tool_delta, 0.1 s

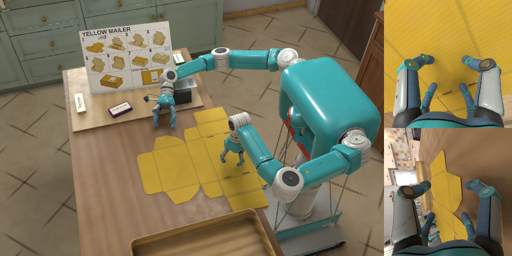R -145 1273 1206, -8 47 -88, 69 66 29, 85, tips 0 -49 123, 49 0 123, 0 50 123, -49 0 123. L 144 1292 1033, -6 100 6, 86 2 51, 71, tips 0 42 123, 42 0 123, 0 -42 123, -42 0 123. Base. Camera 1329, -1 73 68, 100 2 0

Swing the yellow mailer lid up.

R502500501501500500499t500500500i501500500m500500500r499500500 L517521512498491527501t500500500i501500500m500499500r499500500 B500500500
